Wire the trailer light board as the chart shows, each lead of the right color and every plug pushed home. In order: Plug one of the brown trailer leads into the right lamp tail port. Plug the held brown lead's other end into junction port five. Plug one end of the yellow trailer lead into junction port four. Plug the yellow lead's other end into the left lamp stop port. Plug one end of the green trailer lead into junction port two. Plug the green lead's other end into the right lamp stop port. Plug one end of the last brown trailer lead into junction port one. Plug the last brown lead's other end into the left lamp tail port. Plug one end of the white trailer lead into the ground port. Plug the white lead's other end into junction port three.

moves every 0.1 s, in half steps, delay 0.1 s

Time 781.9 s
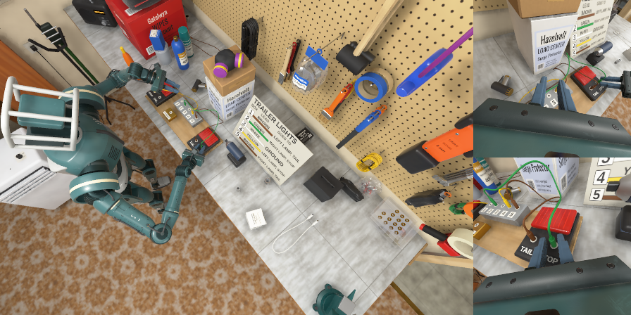C571 R452802369529551581594500466021e419764252 L426761434581559493491501400022e331779464

R490430450493506491500 L534464455505494493500
R494410440490510486500 L541452450506492491500
R502402439488516488500e483442455 L531446460503492492500
R509398443489522492500 L516444478501492494500
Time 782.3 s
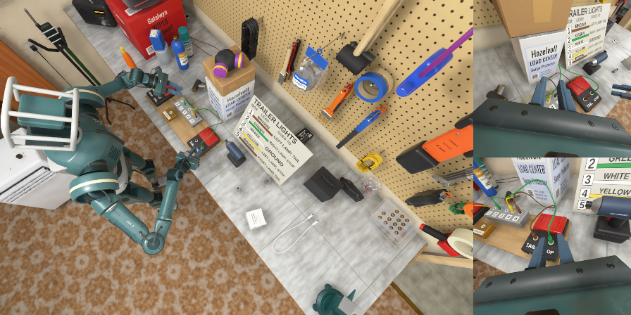C571 R451785357538553576592490461021e415757243 L433752425584554499496505400022e346777461

R519394446494530501500 L499448496498492498500
R525398449498534510500 L486460502497494504500
R525412458504534513500 L486476498495496505500
R522430467506530515500 L491488492495496505500e513478506
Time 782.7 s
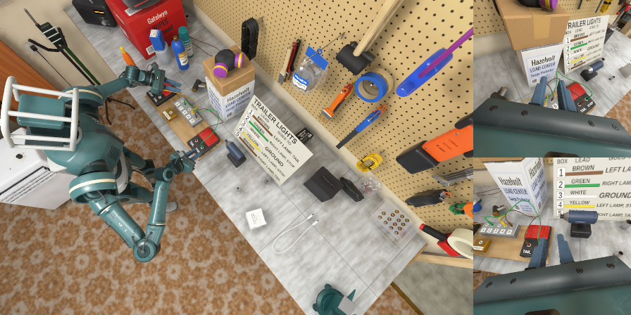C571 R456762346553556564581491441021e413746238 L432742423584554503501504400022e356771459

R516452476506524513500 L495496491495498505500e507476509
R511468484507516509500 L497498491495500505500e503480509
R505482493 L499500494497500504500
hold
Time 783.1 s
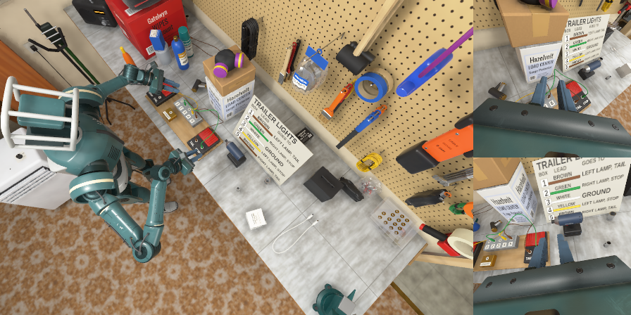C571 R459753341557558558571500429021e414742238 L431741421582557502502500400022e358767461

R500500500500502500500
hold
hold
L501500496500498498500e500496502
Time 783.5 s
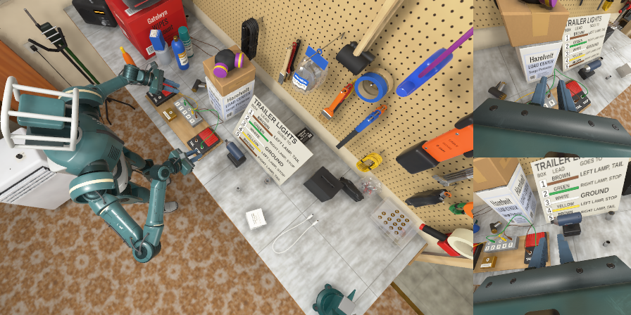C571 R459753341558558557570500429021e414742238 L431741421582557502502500400022e359766461

L501502492e499490504
L506502499500496498500e497486508
L509504506500494500500e499486506
L506504501500494502500e506490501
